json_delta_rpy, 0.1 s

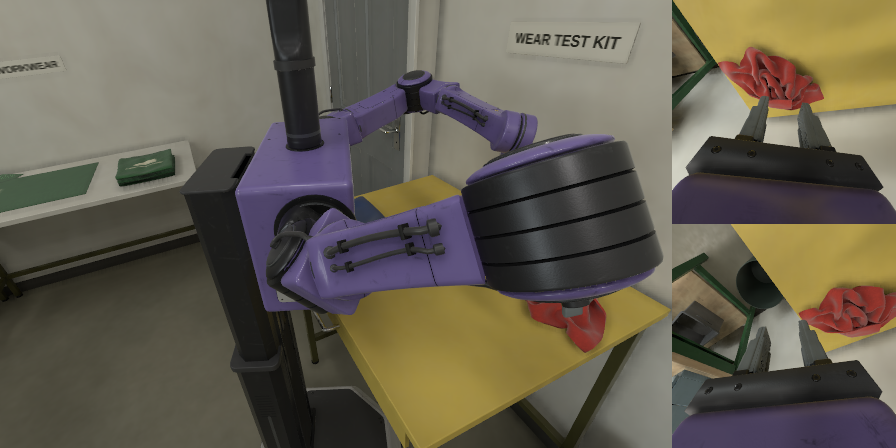R 482 -159 1043, 26 0 -97, 0 100 0, 41. L 515 73 1063, 30 0 -95, 0 100 0, 42. Base. Camera 123 -600 1502, -4 85 -53, 100 0 -8

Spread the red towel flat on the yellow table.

{"right": {"position": {"x": -0.6, "y": -0.6, "z": -0.2}}, "left": {"position": {"x": 0.0, "y": -0.9, "z": 0.1}}, "base": {"forward": 2.1, "left": 0.0, "turn_left": 0.9}}
